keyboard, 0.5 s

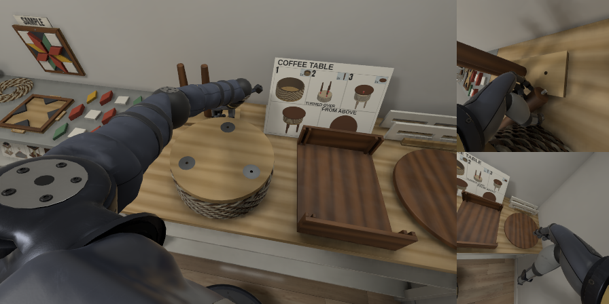R 478 189 54, 0 100 0, 60 0 80, 96, tips 15 -12 123, 21 106 124, 4 106 125, -13 107 122, -28 104 102. L -15 646 662, -4 98 -21, 59 -15 -79, 40, tips 15 -9 124, 15 -84 125, 6 -44 74, -10 -40 66, -21 -39 59. Base. Head 37 52. Camera 1484, 0 78 62, 100 0 0

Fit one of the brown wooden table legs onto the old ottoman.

L> x9 thumb 0 -7 0 index 0 5 0
